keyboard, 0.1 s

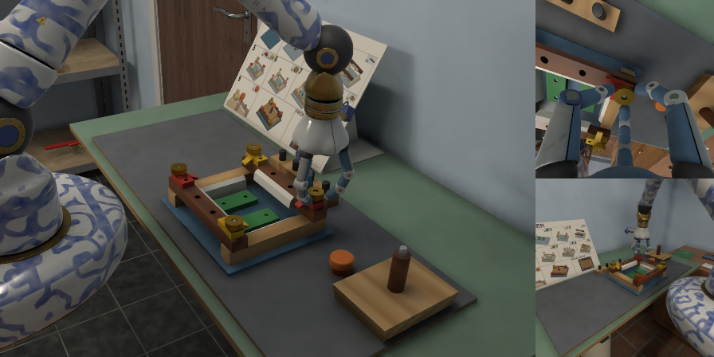R 99 509 820, 0 100 3, 42 2 -91, 34, tips 0 -25 146, 22 13 147, -22 12 147. Base. Camera 609, 2 51 86, 100 -3 0

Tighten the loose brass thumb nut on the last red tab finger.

> f1 q12
